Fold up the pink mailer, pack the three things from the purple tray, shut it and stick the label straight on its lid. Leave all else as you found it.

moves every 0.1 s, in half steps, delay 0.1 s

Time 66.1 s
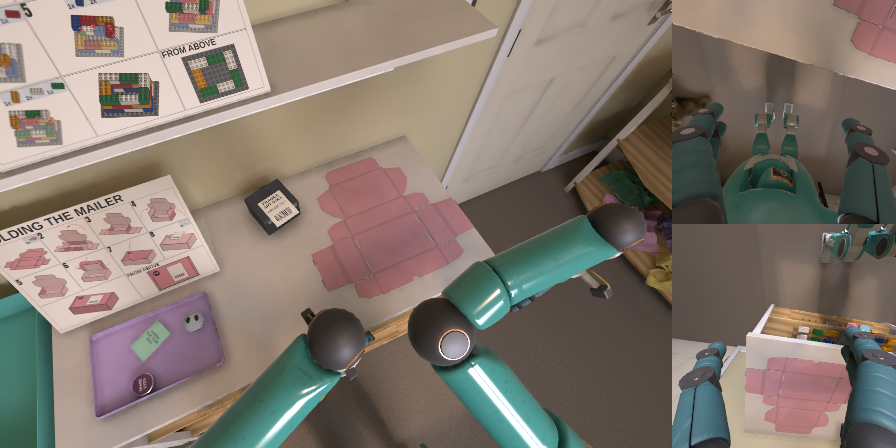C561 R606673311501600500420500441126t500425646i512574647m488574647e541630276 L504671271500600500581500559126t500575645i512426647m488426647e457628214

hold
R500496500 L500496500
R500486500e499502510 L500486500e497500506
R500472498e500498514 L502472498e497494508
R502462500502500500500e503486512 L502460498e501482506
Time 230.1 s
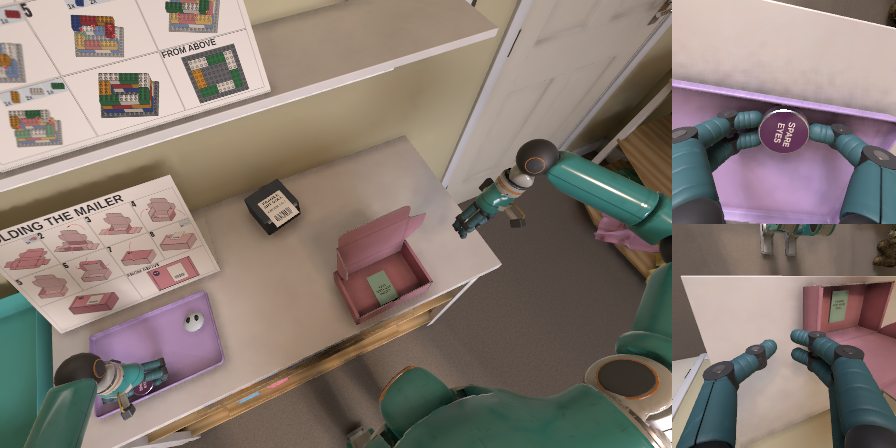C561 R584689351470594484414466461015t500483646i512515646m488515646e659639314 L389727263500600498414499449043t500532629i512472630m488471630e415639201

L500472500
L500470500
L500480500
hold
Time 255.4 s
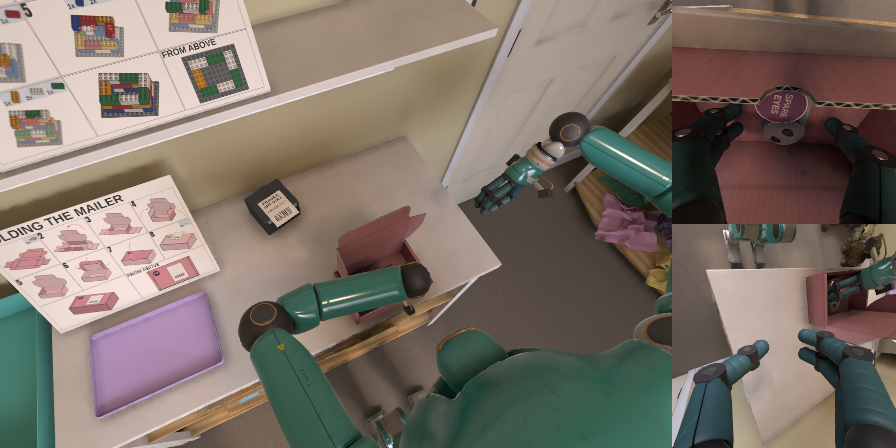C561 R597686365451582471420444477039t500471646i512527647m488527647e679645331 L532722326484594531410499457091t500555646i512447646m488446646e473655282

R443488502463516537500 Li500497502
R445492503463516537500t500497500m500504500
R444492500463518537500 Li500497502
R445494499463518537500 Li500496502
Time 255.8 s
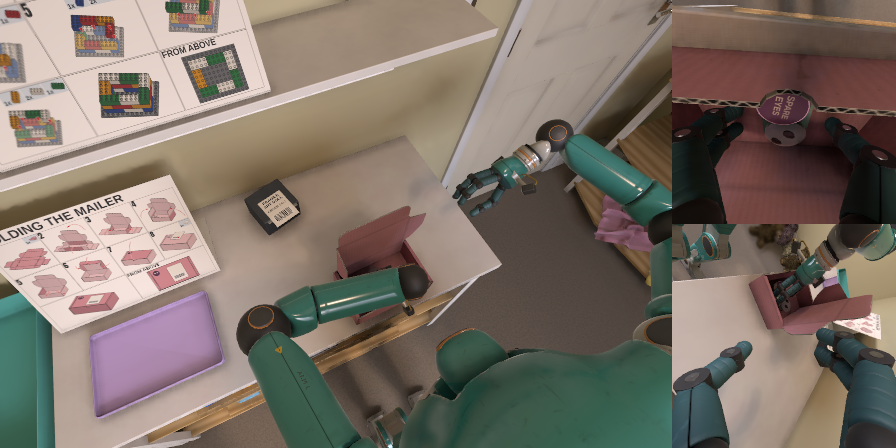C561 R584683365427555460438422506071t500455645i512543647m488543647e673656332 L533723326487594532410502457091t500555646i512448645m488446646e472655281

R446494500463518537500e478560486
R445498499462518539500e476564481 Li500495502
R449500499464516536500
R470502498478510520500 Li500494502
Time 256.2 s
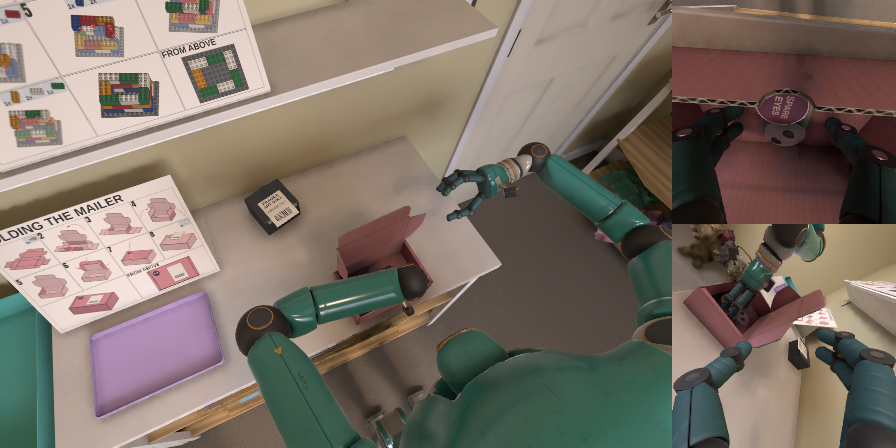C561 R571681364410519461465414537072t500455645i512544647m488544647e668670329 L533723326487594532410502457091t500555646i512448646m488446646e472655281

hold
Li500494501
R501500503500500500500 Li500493501
hold
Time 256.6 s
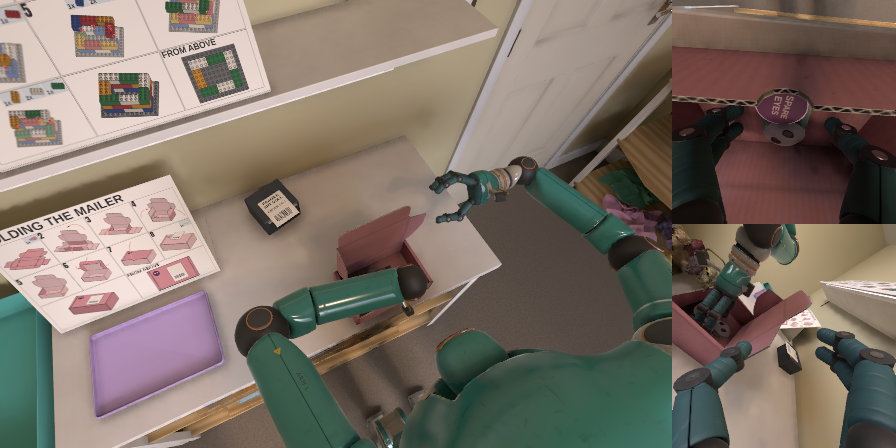C561 R567681364407507464475415547072t500455645i512544647m488544647e666676327 L532722326487594532410503457091t500555646i512448647m488446646e471655281

hold
R500500504 Li500492500
hold
R500500504
Li500491500
hold
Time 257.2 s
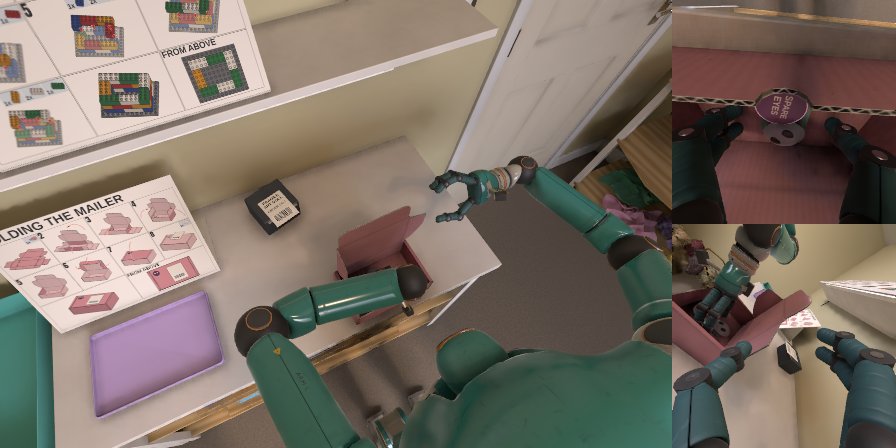C561 R567681364407507464475415547072t500455645i512544647m488544647e666675327 L532723326487594532410503457091t500555646i512447647m488446646e471655280

hold
R465500489 Li500491500
R431502476501500503500
R421502471
R424502473e468510511 Li500490500
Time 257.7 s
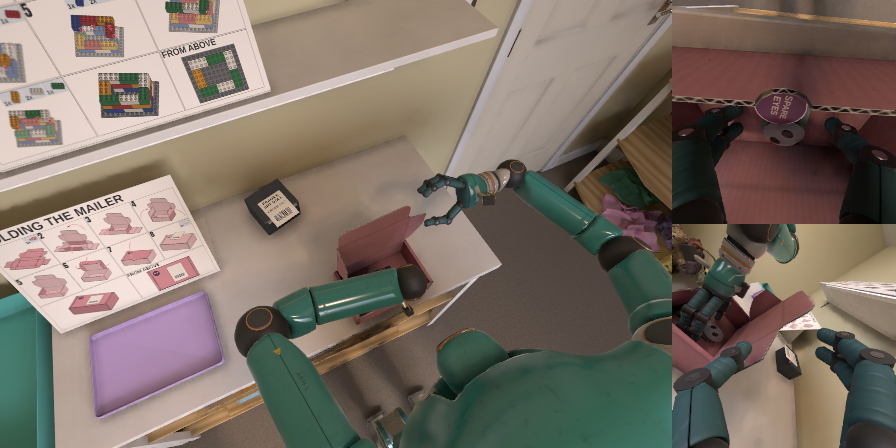C561 R557681361407507463476415546072t500455645i512544647m488544647e662678327 L532723326487594532410502457091t500555646i512447647m488446646e471655280

R430500474
R440500476504502500500t500501500
R466498483523504507500t500505500i500497500m500497500
R492498489542506515500t500503500 Li500490499
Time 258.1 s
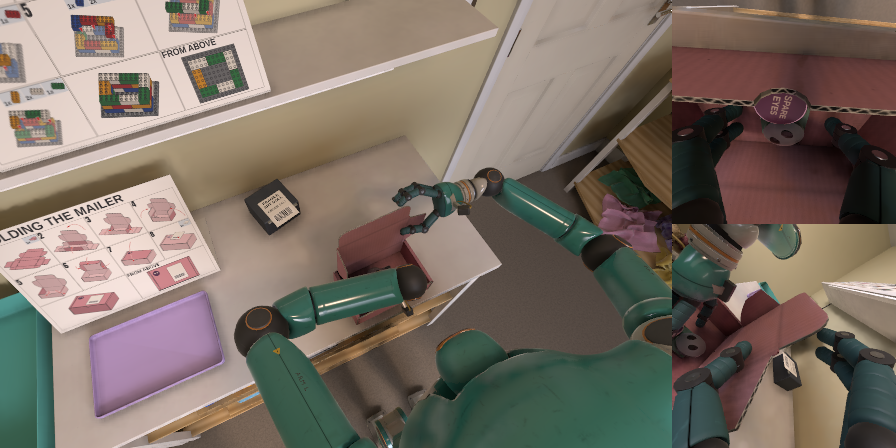C561 R543681355407507464477413543071t500455645i512544647m488544647e655680330 L532723326487594532410502457091t500555646i512447647m488446646e471655281

R505500489548510516500t500505500i500496500m500496500
R507498486548514516500t500510499i500491499m500492499e530516472
R507500486549516514500t500517498i500487499m500488499e531514471
R505504487549516514500t500518498i500486499m500489499e526516471
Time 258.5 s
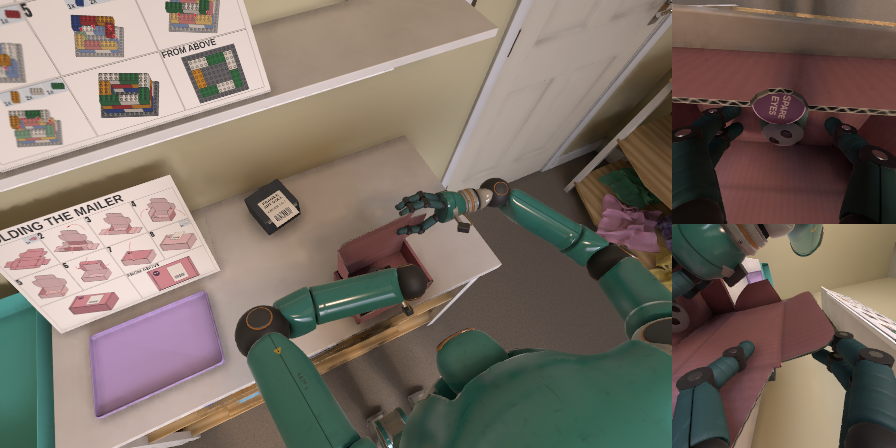C561 R544681351403509476490401507061t500460645i512541646m488535646e660684323 L532723327486594532410502456093t500555646i512444646m488446646e471655281

R502506487552514513500t500518497i500485499m500491499e522518471 Li500493500
R500510487553514511500t500516497i500484498m500491499e516522468
R498512486554516509500i500485498m500493499 Lt500501500i500495501
R497516487553516507500i500486498m500494499 Li500496501
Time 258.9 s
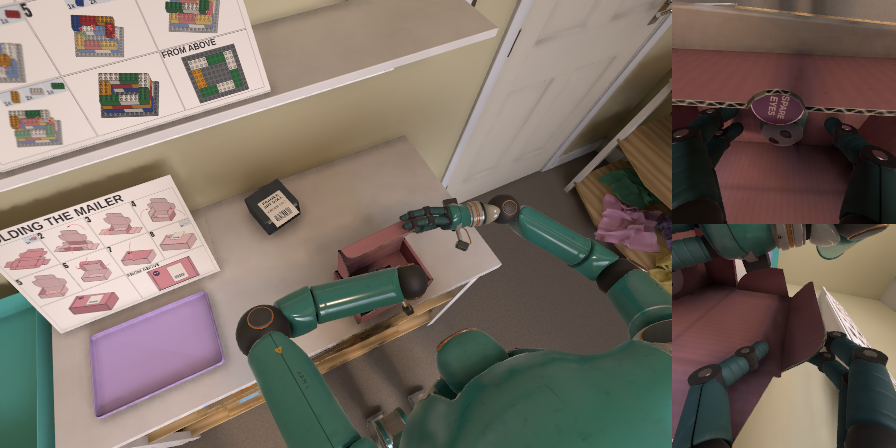C561 R544682348401508488496403475036t500477643i512533646m488525645e664687318 L532723327486594532410502456093t500555646i512443646m488446646e472655281

R498520490552514504500i500489499m500497500
R497522492552514504500t500504500i500487499m500495500 Li500497501
R496524495551516501500t500505499i500487498m500494499
R496526498549514500500 Li500498501
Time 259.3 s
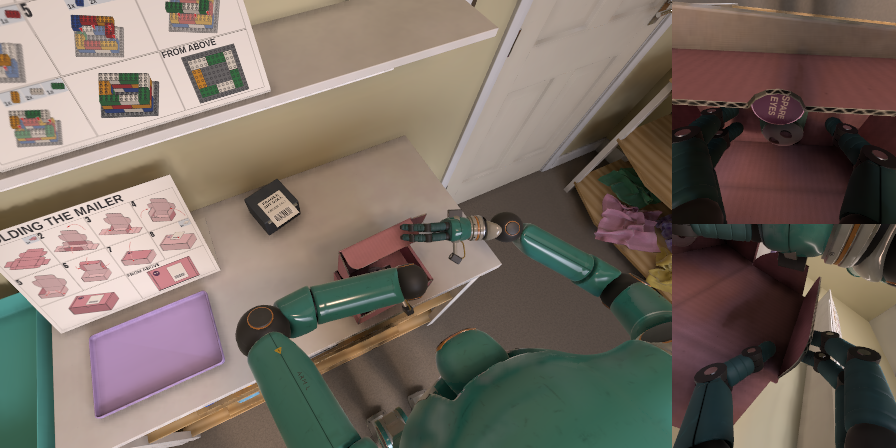C561 R544685346400507503493423437021t500484642i512524645m488519645e666693309 L532723327486594532410502456094t500556646i512443646m488446646e471655281

R496524503546510499500t500506499i500488498m500493499
R498524508541508499500t500505499i500489498m500494499 Lt500498500i500502501m500503500
R500520509530504498500t500504500i500489498m500495499 Lt500494501i500505501m500505501
R500516509519500498500t500504500i500489498m500495499 Lt500492501i500507501m500506501
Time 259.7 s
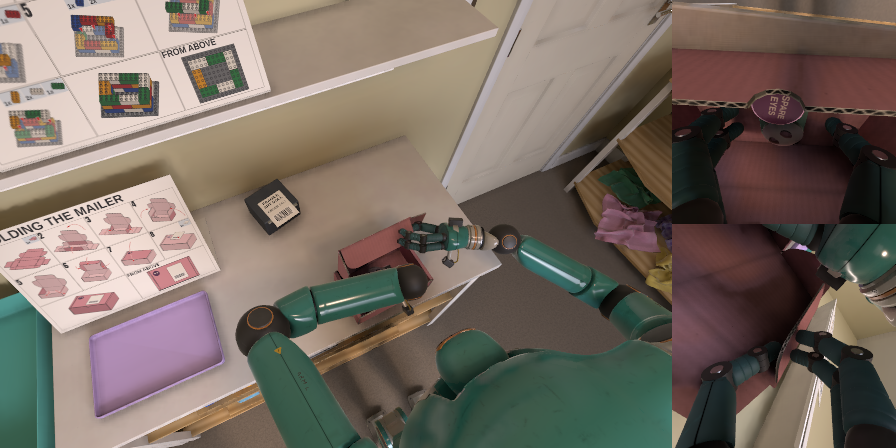C561 R544689347401505510489443418009t500490640i512519645m488513644e666696306 L532723327487594532410502456093t500555646i512443646m488447646e471655281

R500510509510500498500t500504500i500490498m500496499 Lt500493500m500504500
Ri500490498m500496500 Lt500495500i500506501m500501500
Rt500504499i500489497m500496500 Lt500498500i500505501m500498500
Rt500505499i500488497m500495500 Lt500501500i500504501m500497500
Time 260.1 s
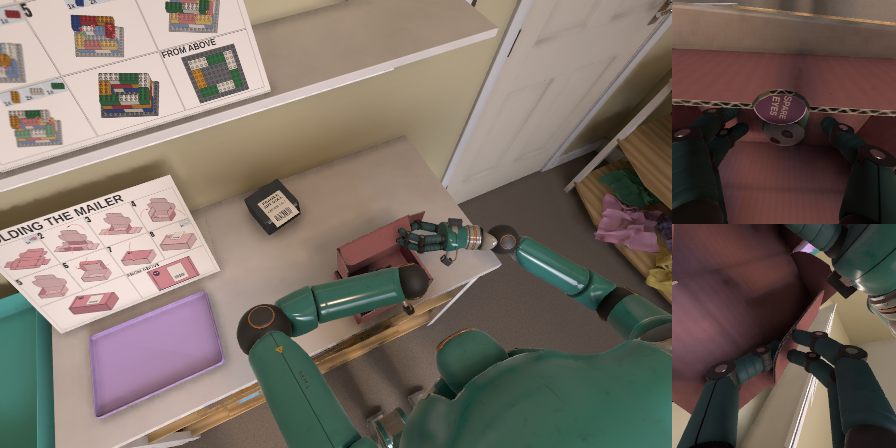C561 R544689347401505510489449415004t500492641i512516646m488510644e665697304 L533723327486594532410502456086t500551646i512444646m488451647e472655281

R501506503t500506498m500495499 Lt500502500m500497500
Rt500507497i500488496 Li500503501
Rt500508497i500488496m500494498 Lt500502500m500498500
Lt500503500i500502501
hold
Ri500487496
Rt500508496
Rm500493498
